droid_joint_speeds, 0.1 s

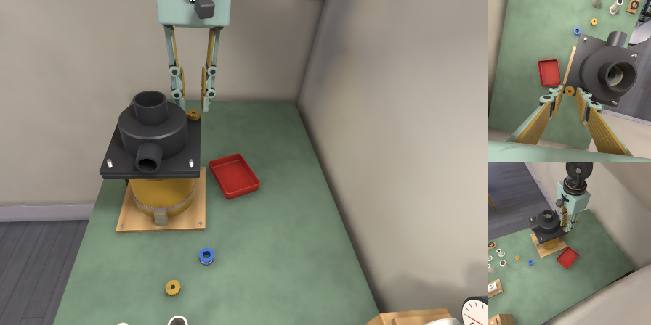R joints 37 50 73 0 59 135, 779 -557 247, -3 2 -100, -15 99 3, 35. Torso joints 166. Camera 250 -584 581, 70 -14 -70, -10 -99 9

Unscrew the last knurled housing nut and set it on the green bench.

[0.01, 0.03, 0.06, 0.04, -0.12, 1.56, 0.80, 0.000]
